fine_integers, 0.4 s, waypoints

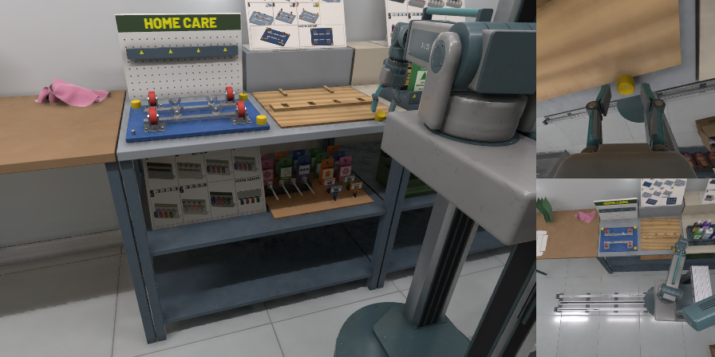R -73 -480 845, 7 -14 -99, -97 24 -10, 48. Base. Camera 583 512 1202, -23 -84 -49, -97 25 1
-7318,-48033,84526,19045,-24463,2386,4840,0,0,0

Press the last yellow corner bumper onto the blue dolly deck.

-7201,-48131,82841,18873,-24579,2398,4843,-13,-1,0
